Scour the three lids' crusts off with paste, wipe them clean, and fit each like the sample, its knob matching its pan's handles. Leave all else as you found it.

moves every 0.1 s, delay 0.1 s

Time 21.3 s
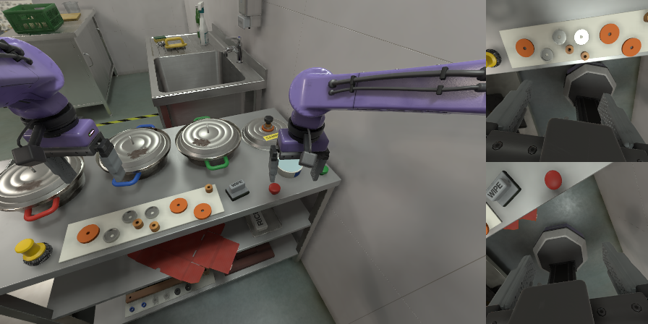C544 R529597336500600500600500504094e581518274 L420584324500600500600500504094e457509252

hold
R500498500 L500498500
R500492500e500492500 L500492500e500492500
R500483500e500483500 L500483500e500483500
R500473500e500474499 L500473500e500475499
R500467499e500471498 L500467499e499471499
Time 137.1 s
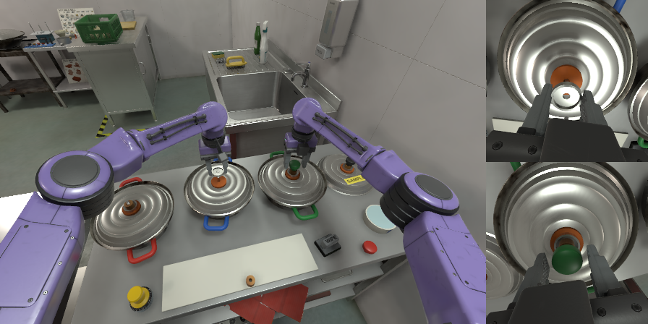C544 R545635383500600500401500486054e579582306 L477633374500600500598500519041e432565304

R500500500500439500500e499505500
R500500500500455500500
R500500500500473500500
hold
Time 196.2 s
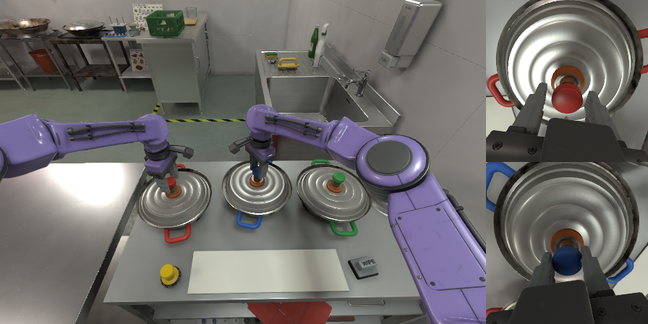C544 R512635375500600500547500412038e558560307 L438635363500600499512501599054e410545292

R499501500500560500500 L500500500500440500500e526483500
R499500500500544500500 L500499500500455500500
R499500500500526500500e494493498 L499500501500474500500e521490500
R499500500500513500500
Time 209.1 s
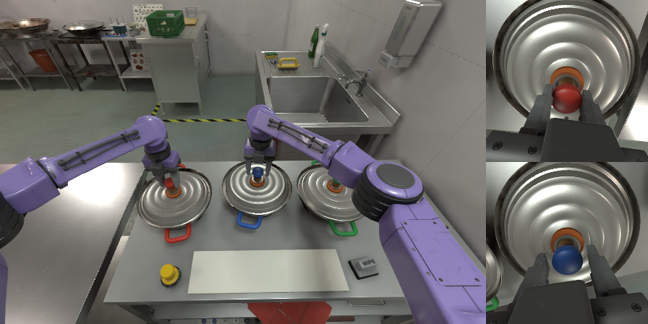C544 R512635374500600500400500502054e564577309 L438636363500600500401500517038e395572291

R500501500500428500500 L500502500500561500500
R500500500500429500500e499511500 L500500500500545500500
R500500500500441500500 L500500500500527500500
R500500500500456500500
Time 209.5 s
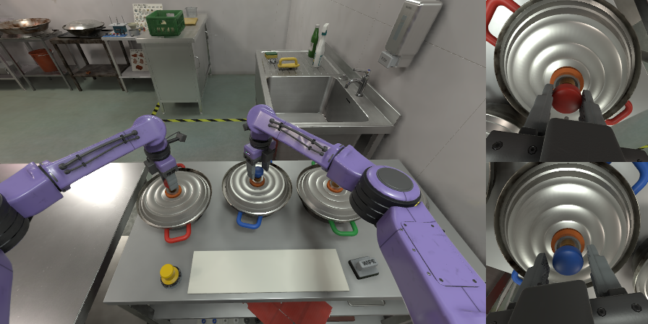C544 R512635374500600500427500432054e564580309 L438635363500600500435500576038e394575291

R500500500500474500500
hold
hold
hold
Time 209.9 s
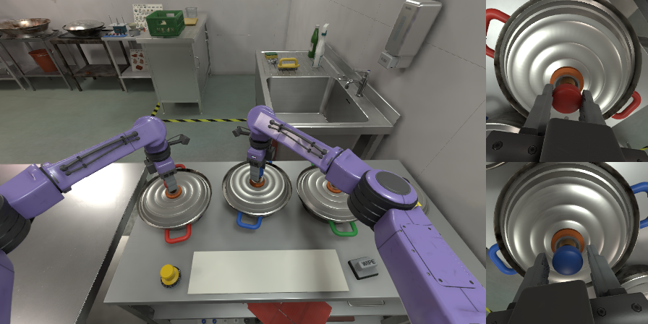C544 R512635374500600500458500409054e564582309 L438636363500600500444500583038e394576291

hold
R500500500500501500460 L500500500500500500516
R500501500500502500460
R500501500500502500460
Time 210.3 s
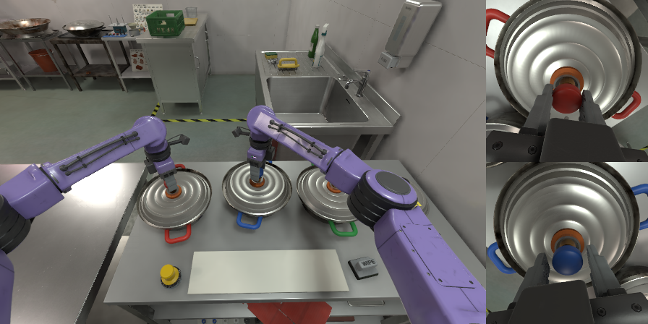C544 R512635374500600500459500409041e563582309 L438636363500600500444500583049e394576291

R500501500500503500500 L501497500
R500502500500508500500 L504485499500497501500
R500504500500516500500 L509472498499492502497
R500504500500534500500e501500500 L514471497496475504500e514480509
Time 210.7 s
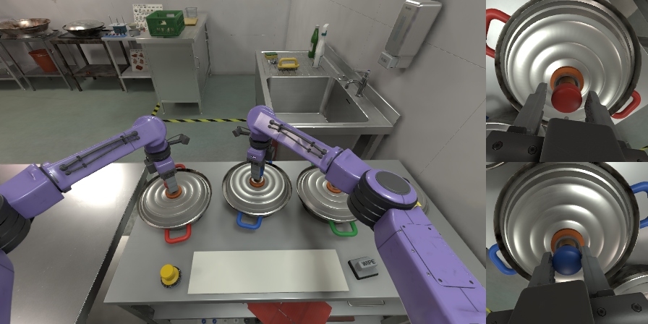C544 R512635374500600500456500410038e564582309 L438635363500600500444500583054e394576291

R500504500500551500500e501498500 L519478495492458507497e526478515
R500504500500564500500e502496500 L525488494488444508500e534481518
R500504500500570500500e502494500 L529495493486437507497e538483519
R500504501500572500500e502493500 L532498493485435505500e538487518
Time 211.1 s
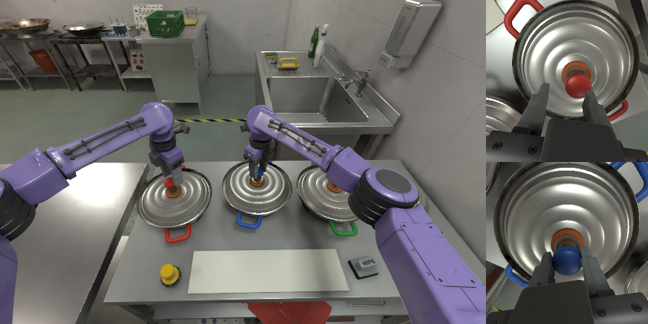C544 R512635375500600500422500437038e564580309 L443627361496600493419501558048e400569295

R500504501500573500500e501492500 L534501493484434503500e533492513
R500504501500574500500e501491500 L535503493484434500500
R500504501500574500500e501491500 L537505494484434498495
R501504501500574500500e501493500 L538507496485435495500
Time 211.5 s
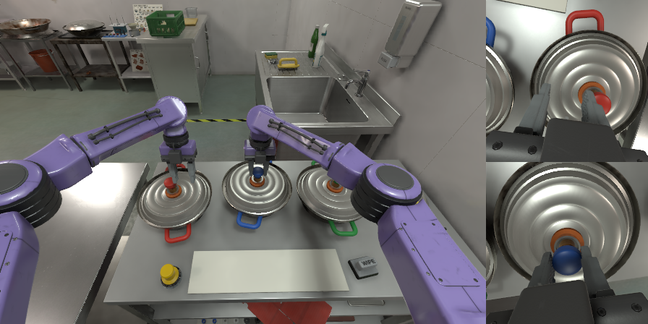C544 R511635375500600500400500509038e563577309 L453627359503597475400501491045e411566300

R501504501500574500500 L540508497486435492497
R501504501500574500500 L540509499488435489500
R501504500500574500500 L539511500490434487497
R501503500500573500500e498491501 L538511502492434486500
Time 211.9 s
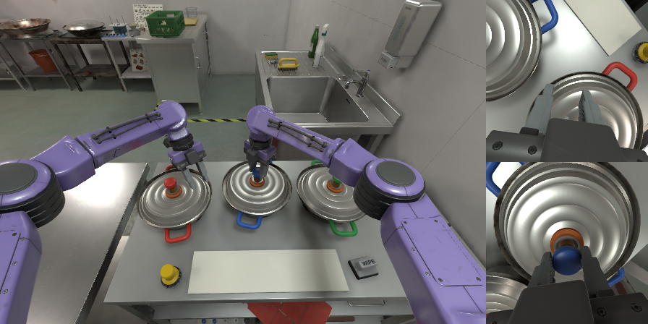C544 R511635375500600500436500577038e563575309 L465629357529591472430501429037e411566299

R501503500500573500500 L537511504495434485497
R501503500500573500500 L536511506498434484500
R501503500500574500500e498491499 L534511507501436484500e476483482
R501503500500574500500 L533513509503444485500
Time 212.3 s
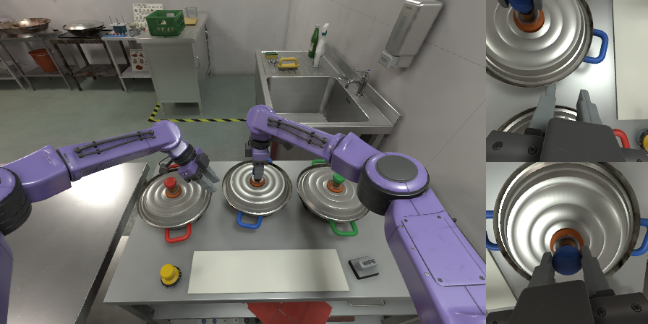C544 R512635375500600500509500600038e563570309 L477633358554584497494500400031e400564294

R501503500500574500500 L533515510504456488500
R501503500500574500500e497491499 L535518513504472491500
R501503500500574500500 L534522515
R501503500500573500500 L527522513
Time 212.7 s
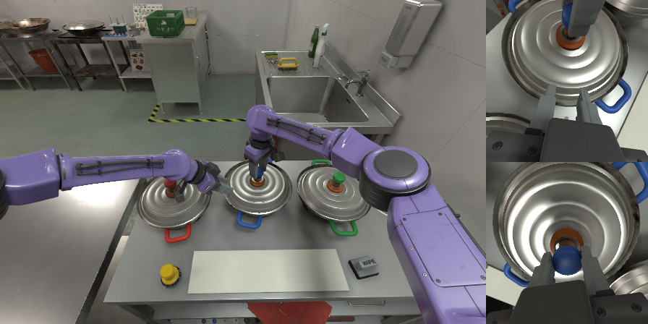C544 R512635375500600500577500564038e562567309 L488637361558576530546500411031e402557293

R501503500500573500500 L517519509
R501503500500573500500e495491499 L509515504
R500503499500574500500 L504512502
R500503499500574500500 L501509501500500500500
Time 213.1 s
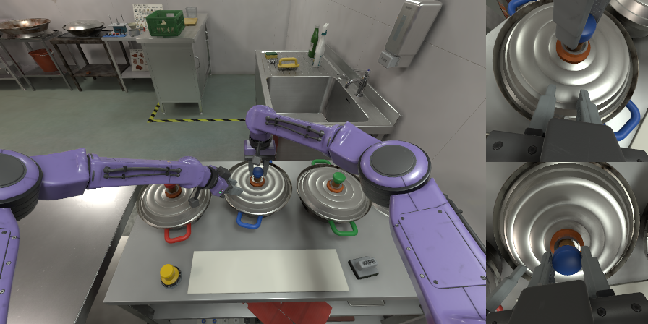C544 R512635375500600500600500491038e560563308 L494644364558574534550500414031e409559297

R500503499500574501500
R500503500499573501500e493491498
R500503500499573501500
R500503500499573501500
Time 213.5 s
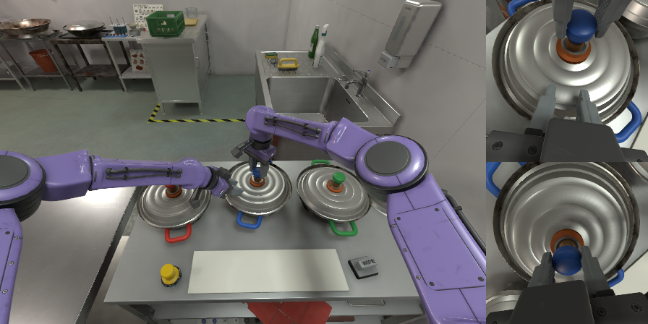C544 R512635375501600501564500423038e557560308 L494644365559574534550500414031e410560298

R500503500500571501500e493491498
R500501500500560500500
R500500500500545500500
R500500500500527500500
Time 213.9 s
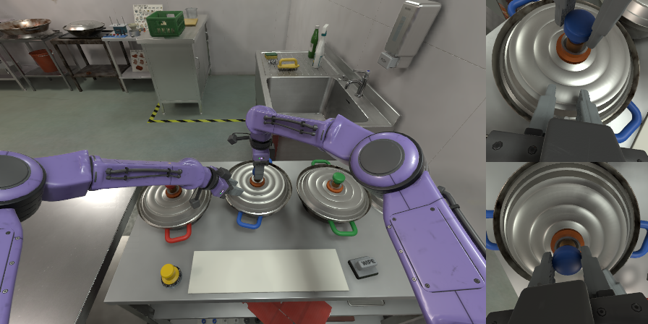C544 R512636375500600500494500400038e555558307 L494644365559573534550500414031e410560298

hold
hold
hold
hold
